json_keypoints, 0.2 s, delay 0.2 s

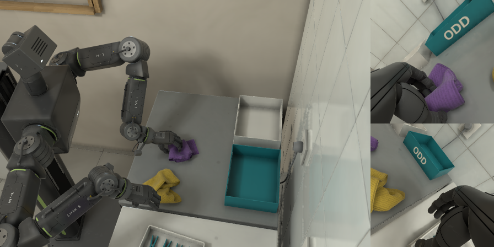R 418 -322 132, 0 0 -100, 99 15 0, 44, tips 12 11 104, 18 67 105, 3 68 106, -10 68 102, -23 70 92. L 490 -32 19, 34 3 -94, -94 -8 -34, 30, tips 13 -18 104, 18 -61 106, 3 -61 105, -11 -59 102, -23 -59 92. Base. Camera 617 -899 1160, -5 66 -75, 100 1 -6
{"right": {"points": [418.0, -321.9, 251.9, 386.2, -326.8, 131.9, 449.5, -317.0, 131.9], "thumb": [12.3, 11.1, 104.3], "index": [17.8, 67.5, 105.5], "middle": [3.2, 68.0, 105.6], "ring": [-10.5, 68.2, 102.3], "little": [-23.0, 69.9, 91.9]}, "left": {"points": [449.2, -35.6, 132.2, 466.9, -33.6, 10.9, 513.6, -29.6, 28.0], "thumb": [12.7, -18.2, 104.2], "index": [17.9, -60.6, 105.7], "middle": [3.1, -60.8, 105.3], "ring": [-10.7, -59.2, 102.1], "little": [-23.1, -59.4, 91.7]}, "base": [0.0, 0.0, 0.000]}

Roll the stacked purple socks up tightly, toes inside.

{"right": {"points": [418.8, -321.9, 251.8, 386.9, -326.9, 131.9, 450.3, -317.0, 131.8], "thumb": [12.5, 11.3, 104.3], "index": [17.8, 67.0, 105.5], "middle": [3.3, 68.1, 105.6], "ring": [-10.4, 68.4, 102.3], "little": [-22.8, 69.7, 91.8]}, "left": {"points": [452.7, -35.0, 127.8, 486.5, -31.7, 11.9, 510.8, -29.6, 22.1], "thumb": [12.7, -24.9, 104.4], "index": [17.9, -50.5, 105.4], "middle": [3.0, -53.3, 105.3], "ring": [-10.8, -51.6, 102.2], "little": [-23.2, -51.7, 91.7]}, "base": [0.0, 0.2, 0.000]}
